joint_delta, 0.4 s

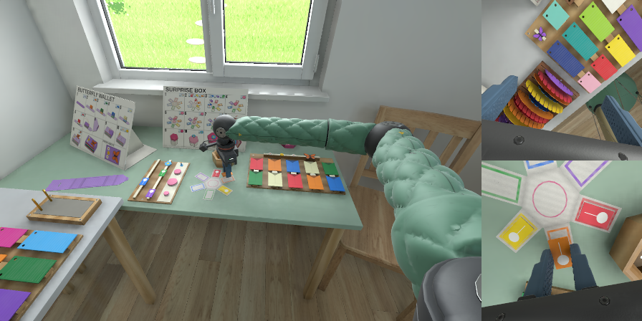R joints 73 50 -83 100 -102 86 142, 787 -283 41, 0 0 -100, 100 -5 0, 23. L joints -60 79 88 125 102 -115 27, 434 612 378, 0 0 -100, 0 -100 0, 110. Torso joints 562. Head -25 37. Camera 137 -35 625, 72 -34 -60, -43 -90 0

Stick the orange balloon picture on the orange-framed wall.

R497501500500498496499494 L500500500501500499501500
